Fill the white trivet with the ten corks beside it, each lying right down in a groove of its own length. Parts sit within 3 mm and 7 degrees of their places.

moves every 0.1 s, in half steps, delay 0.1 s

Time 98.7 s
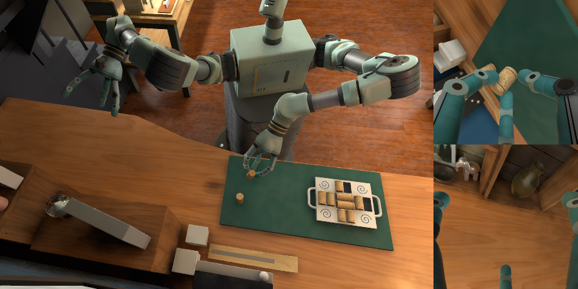C560 R397646373459549423412502548142t500418647i571541647m429541647e465606366 L522695336456572446514564575027t500526647i517491648m483491648e612623367

L596466493551404563500
L607472492549402564500
L617476489549402564500
L625480486548402567500
L631486485548402567500
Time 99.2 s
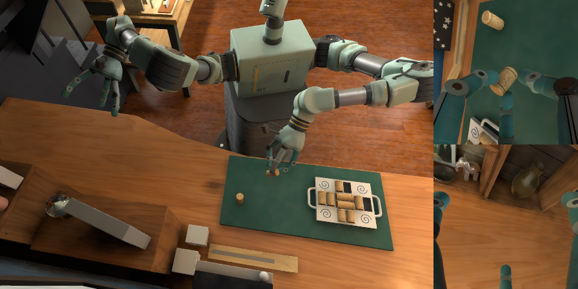C560 R397646373459549423412502548142t500418647i571541647m429541647e464606366 L540688334461573444442527577027t500526647i517491648m483491648e632630370

L635488483545402566500
L636492482545402566500
L635496483545402566500
L634500482544402567500
L631504481544402567500
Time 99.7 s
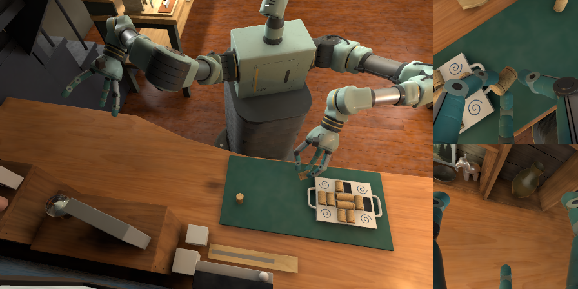C560 R397646373459549423412502548142t500418647i571541647m429541647e464606366 L565687331464574443407475525027t500526647i517491648m483491648e655643380

L626508484542400568500
L617510484542400568500e564554563
L607512487539400567500e551548556
L595514487539400567500e543544549
L581516490536402567500
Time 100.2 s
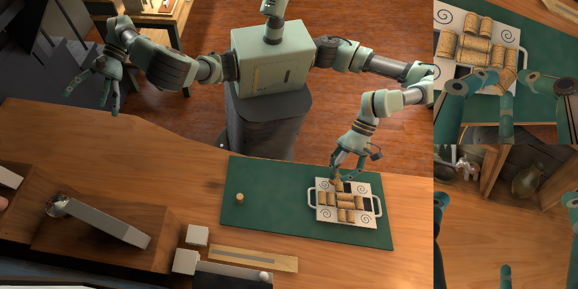C560 R397645373459549423412502548142t500418647i571541647m429541647e464606366 L589688327468575442434439457027t500526647i517491648m483491648e669655392

L566518491535404565500
L545516496530420554500
L527512499522438540500
L514506501513462525500
L505502502
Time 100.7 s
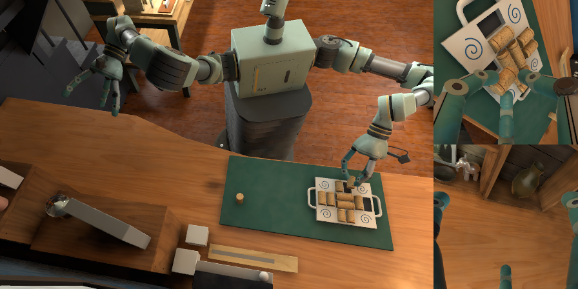C560 R397645373459549423412502548142t500418647i571541647m429541647e464606365 L601692325472576442497438421027t500526647i517491648m483491648e674662398

hold
hold
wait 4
L498496501
hold
hold
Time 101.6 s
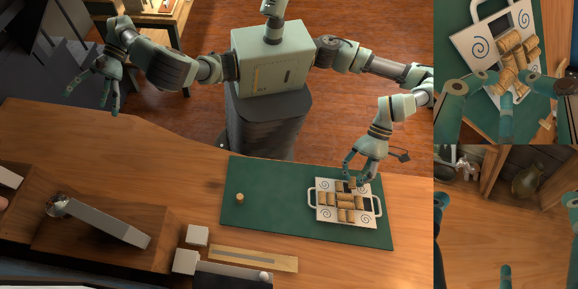C560 R397645373459549423412502548142t500418647i571541647m429541647e464606365 L602692325473576441507441420027t500526647i517491648m483491648e674663398

L499498503
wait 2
L498512501497502495500
L499524498494504489500
L497532499
L499528498496504493500
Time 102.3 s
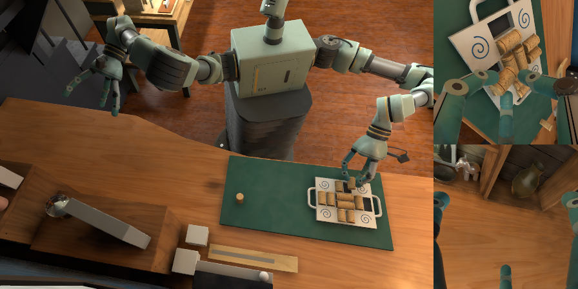C560 R397645373459549423412502548142t500418647i571541647m429541647e464606365 L601694325474576441505440420027t500526647i517491648m483491648e674664398

L499520498498502496500
L499514498
L499508498
L501506497497500499500
L501506502489500501500
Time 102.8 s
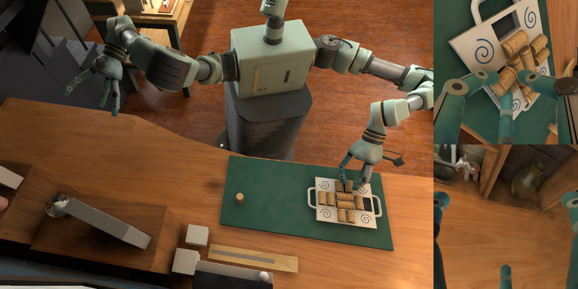C560 R397645373459549423412502548142t500418647i571541647m429541647e464606365 L601698324476576440502439421027t500526647i517491648m483491648e673666397

L501508506479500503500
L502506508479500503500
hold
L499500503492500502500
hold
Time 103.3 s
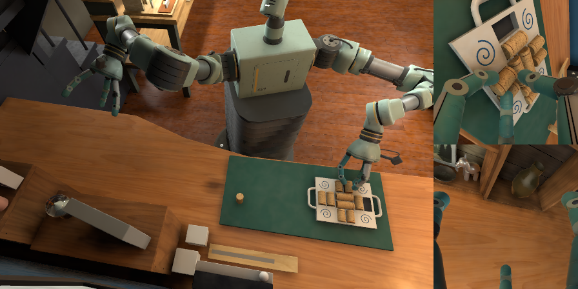C560 R397645373459549423412502548142t500418647i571541647m429541647e464606365 L601700324475570433502431427027t500526647i517492648m483492648e675669400

hold
hold
L500498500500500500500i493501497m507501497
L499498498i497500499m502500499
Lt500501500i501500500m499500500
Lt500503500i502499500m498499500
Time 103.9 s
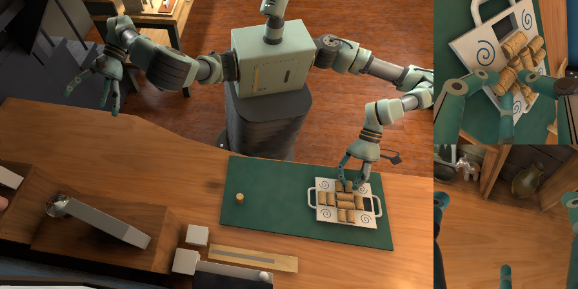C560 R397645373459549423412502548142t500418647i571541647m429541647e464606365 L601700324475569432503431428027t500526647i517492647m482492647e675669400

L499498498t500504500i503498500m497498500
Li503497500m496497500
L499496498t500499500
L498494501t500497500i503497501m496497501
L496484502501500502500m495497502
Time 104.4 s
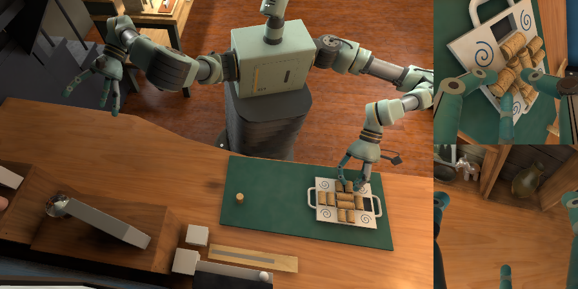C560 R397645373459549423412502548142t500418647i571541647m429541647e464606365 L601699324475569432503431428031t500529647i519491647m481491646e675669400

L492472502502498508500i503498501
L480454497509494520500m495497502
L464444492516488537500i502499500m497498500
L441440489527484554500i502498499m498498499e477494462
L419444485535482563500i501499499m500499499
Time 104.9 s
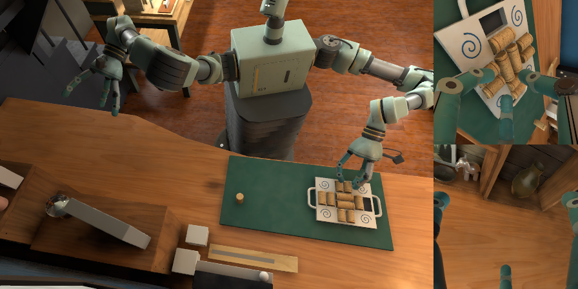C560 R397645373459549423412502548142t500418647i571541647m429541647e464606365 L598693323469569435513435425037t500527647i523488648m476488648e674668398

L397452483544480567500i500499499m501499499
L379458479548478567500
L362468477556478565500t500499500
L351474474560478560500
L342480474566478555500
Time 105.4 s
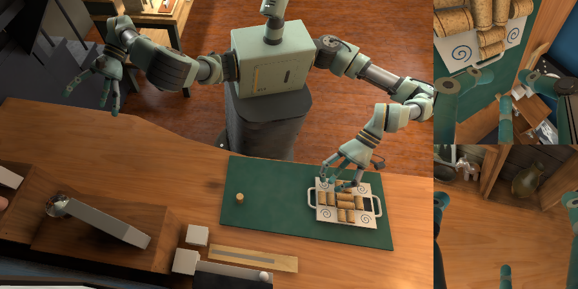C560 R397645373459549423412502548142t500418647i571541647m429541647e464606365 L577685319447569450545473415037t500526647i523487647m477487647e665669386

L336488476571478550500
L334492477574480544500
L335498478576480538500
L343502479579480532500
L350508480581480527500
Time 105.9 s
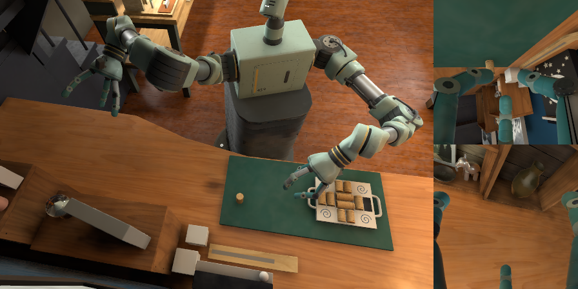C560 R397646373459549423412502548142t500418647i571541647m429541647e464606366 L545684315431568474557529423036t500526647i523487647m477487647e641674367

L365510483583478518500
L379512484585480513500
L400514488584480504500
L421516493582480501500
L448516497569484497500
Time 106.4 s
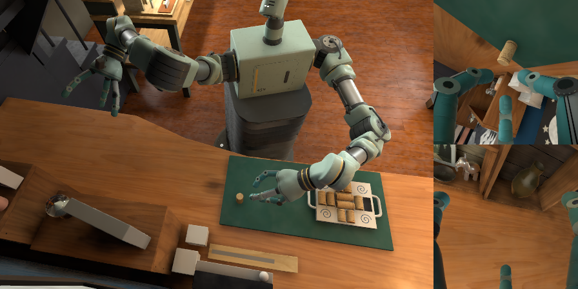C560 R397646373459549423412502548142t500418647i571541647m429541647e464606366 L520686312426567503560569459036t500526647i523487647m477487647e613673356

L470512500552488495500
hold
L496502502514496497500
hold
hold
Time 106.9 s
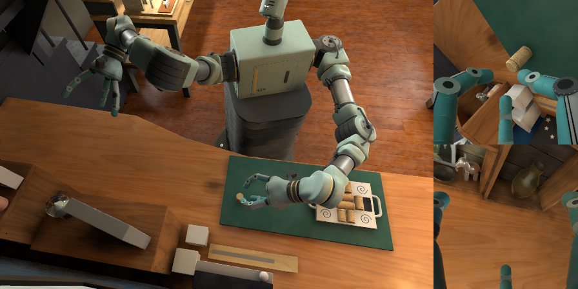C560 R397646373459549423412502548142t500418647i571541647m429541647e465606366 L515689311427566517564575484036t500526647i523487647m477487647e600670355

hold
hold
hold
hold
L505496504
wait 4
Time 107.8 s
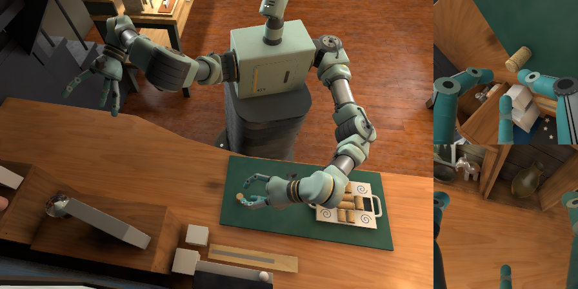C560 R397646373459549423412502548142t500418647i571541647m429541647e465606366 L515689311427566517564575484036t500526647i523487647m477487647e600670355

L498510505
L497526506
L490548508
L487562509
L487560509
L489546508
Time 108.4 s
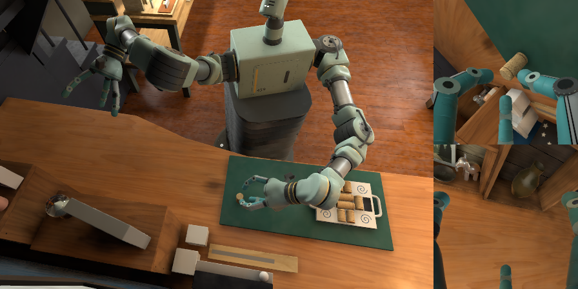C560 R397646373459549423412502548142t500418647i571541647m429541647e465606366 L514694312427566517564575485036t500526647i523487647m477487647e600674355

L494526506
hold
hold
L502500504
hold
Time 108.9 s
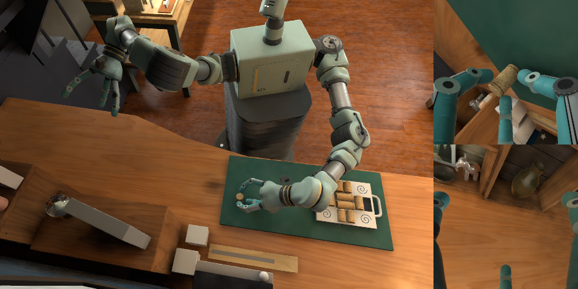C560 R397646373459549423412502548142t500418647i571541647m429541647e465606366 L512701313427566517564575484036t500526647i523487647m477487647e600678355

hold
Li496502501m504502501
hold
hold
Li495502500m505503500
Li495503499m505503499
